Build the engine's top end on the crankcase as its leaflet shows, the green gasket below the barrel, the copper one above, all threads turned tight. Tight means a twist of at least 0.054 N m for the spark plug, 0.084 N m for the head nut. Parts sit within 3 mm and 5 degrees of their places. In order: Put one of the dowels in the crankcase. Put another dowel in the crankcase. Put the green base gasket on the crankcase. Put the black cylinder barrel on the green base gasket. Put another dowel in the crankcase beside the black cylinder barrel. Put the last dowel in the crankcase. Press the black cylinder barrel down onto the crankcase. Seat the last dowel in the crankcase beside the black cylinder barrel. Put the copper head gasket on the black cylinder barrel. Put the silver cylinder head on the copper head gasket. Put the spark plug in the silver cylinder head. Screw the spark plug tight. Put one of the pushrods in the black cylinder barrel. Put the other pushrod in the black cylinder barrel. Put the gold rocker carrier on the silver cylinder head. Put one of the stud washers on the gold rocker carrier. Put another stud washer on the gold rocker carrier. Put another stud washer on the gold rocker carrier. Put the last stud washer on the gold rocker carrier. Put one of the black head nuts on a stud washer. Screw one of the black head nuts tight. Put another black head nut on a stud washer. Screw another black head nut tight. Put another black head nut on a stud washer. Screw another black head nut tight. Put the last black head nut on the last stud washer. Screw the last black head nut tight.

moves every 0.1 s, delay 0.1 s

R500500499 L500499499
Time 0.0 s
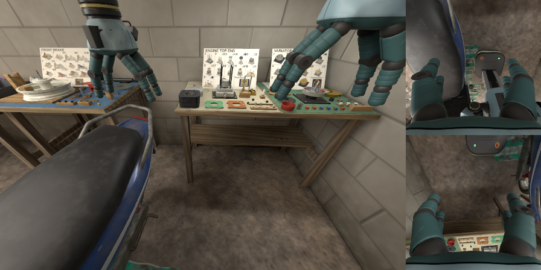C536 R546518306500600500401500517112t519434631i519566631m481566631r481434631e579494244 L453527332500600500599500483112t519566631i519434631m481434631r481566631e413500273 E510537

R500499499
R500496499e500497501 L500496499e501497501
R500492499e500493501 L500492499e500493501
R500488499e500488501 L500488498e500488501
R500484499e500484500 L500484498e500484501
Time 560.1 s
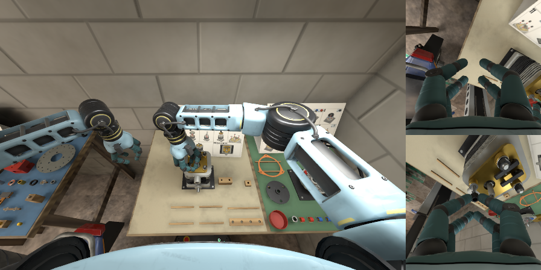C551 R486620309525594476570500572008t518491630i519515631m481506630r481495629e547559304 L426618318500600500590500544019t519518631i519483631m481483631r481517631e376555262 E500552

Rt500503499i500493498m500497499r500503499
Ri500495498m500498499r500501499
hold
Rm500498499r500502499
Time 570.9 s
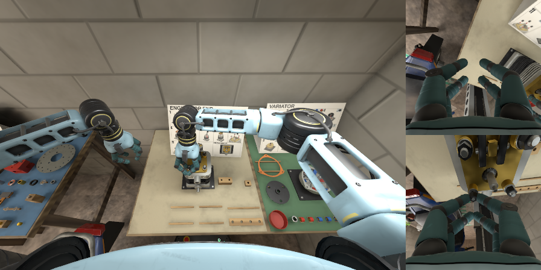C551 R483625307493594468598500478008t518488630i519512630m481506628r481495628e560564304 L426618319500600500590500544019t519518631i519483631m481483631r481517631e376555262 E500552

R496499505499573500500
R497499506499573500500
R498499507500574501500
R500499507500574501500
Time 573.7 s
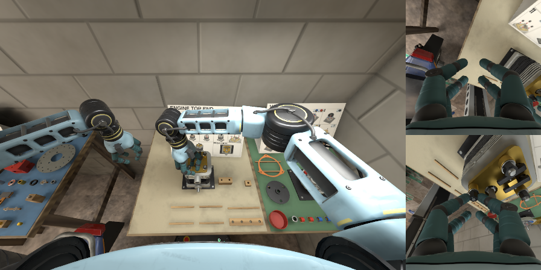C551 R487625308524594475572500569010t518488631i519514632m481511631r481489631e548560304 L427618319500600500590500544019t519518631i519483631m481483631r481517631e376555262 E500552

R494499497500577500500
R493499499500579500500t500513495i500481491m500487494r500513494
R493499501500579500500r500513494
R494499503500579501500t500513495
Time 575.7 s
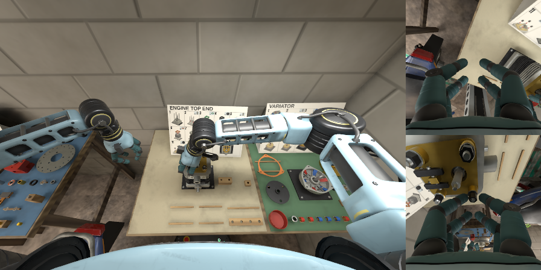C551 R480625311467594499503500400018t518484631i519517631m481510629r481490629e574562302 L426618319500600500590500544019t519518631i519483631m481483631r481517631e375555262 E500552

R504499492500426501500m500505501r500495501
R506499493500426501500m500504502r500495502
R508499494500426501500m500504501
R508499495500426501500
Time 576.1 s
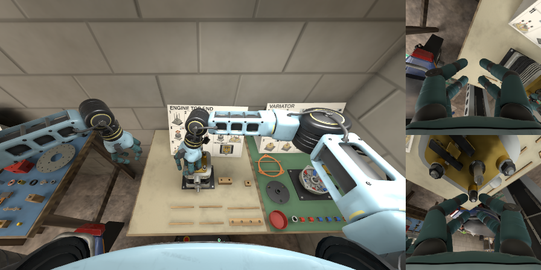C551 R482625308479594474577499436017t518483631i519517631m481515630r481485630e567563304 L426618319500600500590500544019t519518631i519483631m481483631r481517631e375555262 E500552

R508499497500426500500
R509499499500426500500t500505500i500495500m500496500r500505500
R509499500500426500500
R508499501500430500500t500505500i500495500r500506500
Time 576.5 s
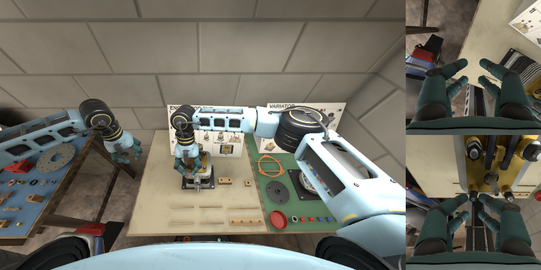C551 R485625307505594466599500514016t518484631i519516631m481516631r481484631e555562304 L426618318500600500590500544019t519518631i519483631m481483631r481517631e376555262 E500552

R506499502500450500500t500500499i500500499m500496501r500504500
R504499501500472500500t500503498i500495498m500498499r500503498
Rt500508497i500488495m500491496r500509496
Rt500513495i500482492m500485492r500516492
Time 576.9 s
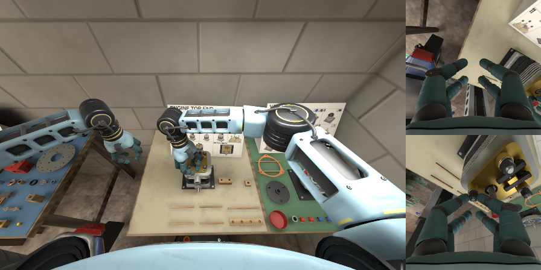C551 R487625308524594475572500570011t518486631i519514631m481512631r481490631e548560304 L427618319500600500590500544019t519518631i519483631m481483631r481517631e376555262 E500552

R501499499t500514494i500480491m500484492r500516492
Rm500488494
R500499498501513500500
R498499497501535500500
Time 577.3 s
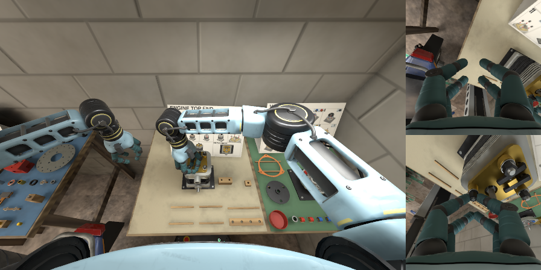C551 R487625308525594476570500572007t518488630i519512631m481507628r481495628e547560304 L427618319500600500590500544019t519518631i519483631m481483631r481517631e376555262 E500552

R496499496500556500500
R494499497500568500500
R494499498500572500500
R494499499500573500500
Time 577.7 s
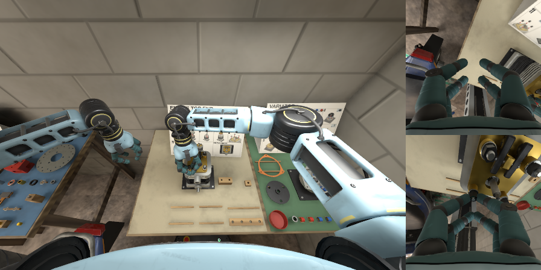C551 R485625307507594467598499520007t518489630i519512631m481507628r481495628e553561304 L426618319500600500590500544019t519518631i519483631m481483631r481517631e376555262 E500552

R494499501500574501500e538501498
R494499503499574501500
R495499504499574501500
R497499505499574501500
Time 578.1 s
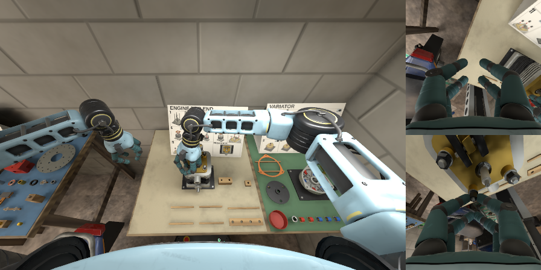C551 R482625308480594473580500440007t518488630i519512631m481507628r481495628e565563304 L426618319500600500590500544019t519518631i519483631m481483631r481517631e376555262 E500552

R498499506500574501500
R499499506500574501500
R501499507500574501500
R502499506500573501500
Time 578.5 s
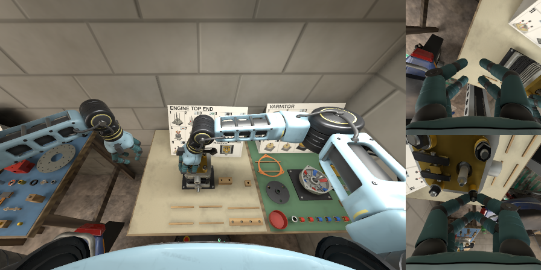C551 R480625311467594497509500400007t518489630i519512631m481507628r481495628e573561303 L426618319500600500590500544019t519518631i519483631m481483631r481517631e376555262 E500552

R504499506500573501500
R505499505500574501500
R504499503501548501500t500506498i500490496m500494497r500506497
R501499499501502500500t500501500i500501500m500499500r500499500e499497501
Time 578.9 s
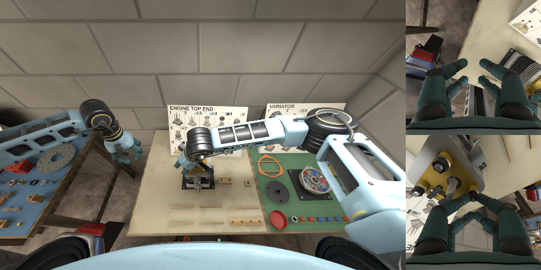C551 R481625314475594522433499426007t518488630i519512631m481507628r481495628e572562303 L426618319500600500590500544019t519518631i519483631m481483631r481517631e376555262 E500552

R499499495500459500500t500498500i500502500m500502500r500498500e511492499
R498499493500435500500t500496500i500504500m500504500r500496500e512490499
R499499492500426501500
R500499492500423501500
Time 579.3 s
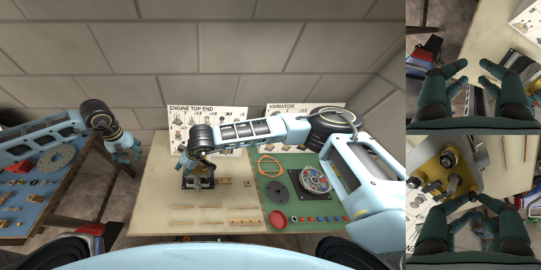C551 R480625312469594511467500406014t518485631i519515631m481509629r481492629e572561303 L426618319500600500590500544019t519518631i519483631m481483631r481517631e375555262 E500552

R501499491500422501500t500500499m500502501r500496501
R502499491500421501500t501500500i500501500m500504502r500494502
R504499491500421501500t500499500m500505502r500494502
R506499492500421501500r500495502
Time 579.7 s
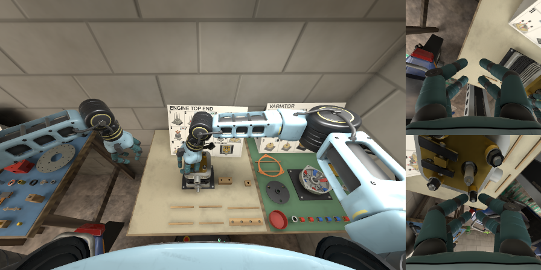C551 R481625309472594482552499414016t518484630i519516631m481512630r481488630e571561303 L426618319500600500590500544019t519518631i519483631m481483631r481517631e375555262 E500552

R508499494499421501500m500503501r500496501
R508499495499421501500m500502501
R509499497499421501500
R509499499500421500500
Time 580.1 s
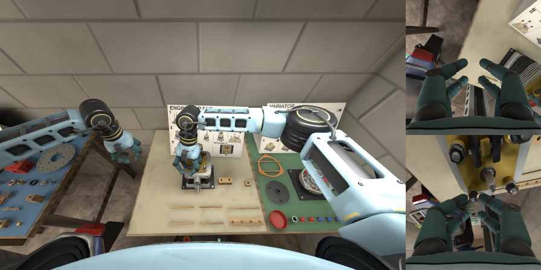C551 R484625307496594466599500487018t518483631i519517631m481516631r481484631e560562304 L426618318500600500590500544019t519518631i519483631m481483631r481517631e376555262 E500552

R509499501501421500500t500504500i500495500m500495500r500505500
R508499504501421500500r500505500
R506499503500448500500i500496500m500495500
R502499499500496500500t500504500i500501500m500496500r500504500
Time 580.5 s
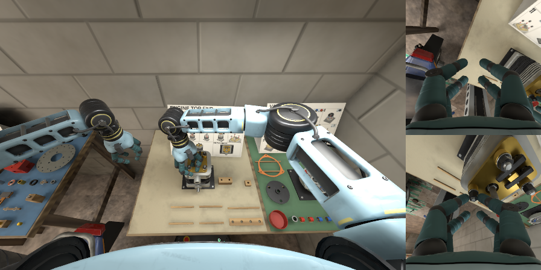C551 R487625308523594475573500569012t518486631i519514631m481513631r481487631e549559304 L426618319500600500590500544019t519518631i519483631m481483631r481517631e376555262 E500552

R498499496500540500500t501500500i500498499m500499499r500501499
R496500495500565500500t500504498i500491496m500492497r500508497
R494500497500575500500t500508496i500482492m500486493r500514493
R493500498500578500500t500512495i500479491m500483492r500517492
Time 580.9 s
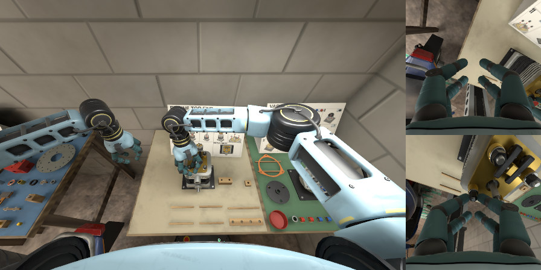C551 R486625307513594469593500537010t518487631i519513631m481508630r481491630e551560304 L427618319500600500590500544019t519518631i519483631m481483631r481517631e376555262 E500552

R492499500500579500500i500482492
R493499502499579501500i500482492
R494499503499578501500
R495499505499578501500e534494496
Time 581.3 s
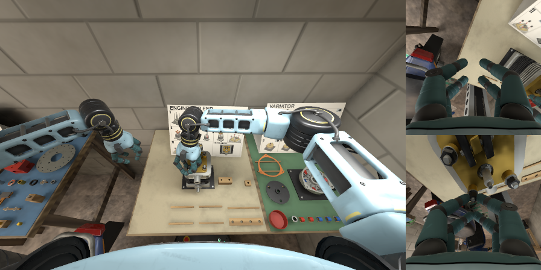C551 R482625308484594471587500450008t518488630i519512630m481505629r481494628e563562304 L426618319500600500590500544019t519518631i519483631m481483631r481517631e376555262 E500552

R497499506500578501500
R498499507500579501500
R500499507500578501500
R502499507500578501500
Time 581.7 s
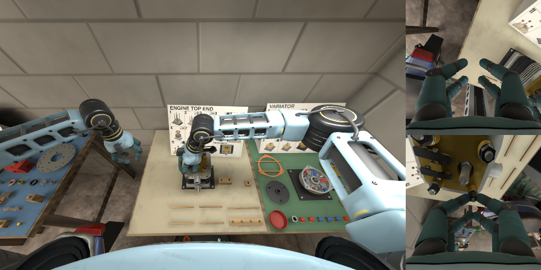C551 R480625311468594495516500401008t518488630i519512631m481505629r481494628e572560303 L426618319500600500590500544019t519518631i519483631m481483631r481517631e376555262 E500552

R504499507500578501500
R505499506500579501500
R504499504501553501500t500506498i500491496m500494497r500506497
R501499499501507501500t500499500i500499500m500501500r500499500
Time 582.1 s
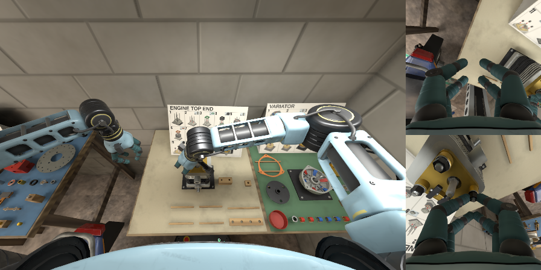C551 R481625314475594521434500425008t518488630i519512631m481505629r481494628e572560303 L426618319500600500590500544019t519518631i519483631m481483631r481517631e376555262 E500552

R499499496501464501500t500498500i500502500m500502500r500498500
R498499493500439501500t500497500i500503500m500503500r500497500
R499499493500430501500t500498500
R499499492500428501500
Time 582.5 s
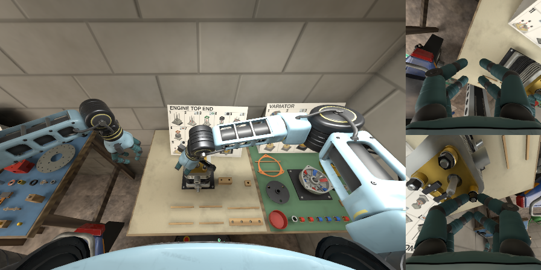C551 R480625312469594512463500407013t518485630i519515631m481508629r481492629e572560303 L426618319500600500590500544019t519518631i519483631m481483631r481517631e375555262 E500552

R500499492500427501500i500501500m500501500r500499500
R502499491500426501500t500501500m500502500r500498500
R504499492500426501500t500499500i500501500m500505501r500495501
R505499493500426501500m500506502r500494502
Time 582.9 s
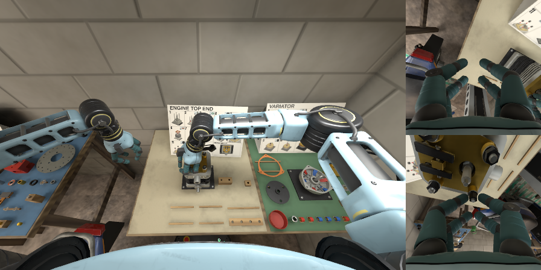C551 R481625309470594485544499410015t518485631i519516631m481510629r481490629e572560303 L426618319500600500590500544019t519518631i519483631m481483631r481517631e376555262 E500552

R507499493500426501500i500501500m500506502
R508499494500426501500r500496501
R508499496500426501500m500503501r500497501
R508499498500426500500
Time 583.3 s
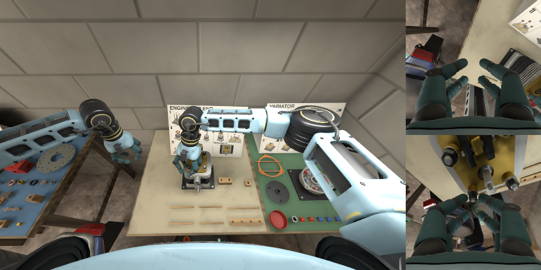C551 R483625307491594467596500473017t518483631i519517631m481516631r481485630e563562304 L426618318500600500590500544019t519518631i519483631m481483631r481517631e376555262 E500552

R509499500500426500500t500504500i500496500m500496500r500503500
R509499501500426500500m500495500r500504500
R507499503500439500500i500496500
R505500502500461500500t500499500i500501500m500496500r500504500
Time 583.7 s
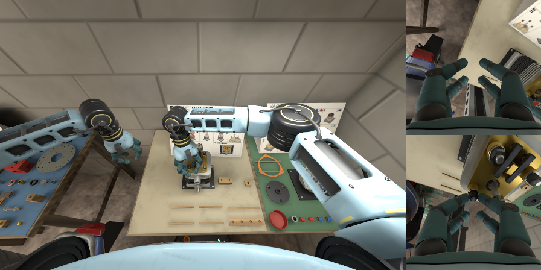C551 R486625308518594471585500553013t518486631i519515631m481513631r481486631e551560305 L426618319500600500590500544019t519518631i519483631m481483631r481517631e376555262 E500552

Rt500501500i500498500m500499500r500501500
R502499499t500505498i500491497m500492497r500507497
Rt500511496i500484493m500486493r500513494
Rt500513495i500481491m500482491r500517492
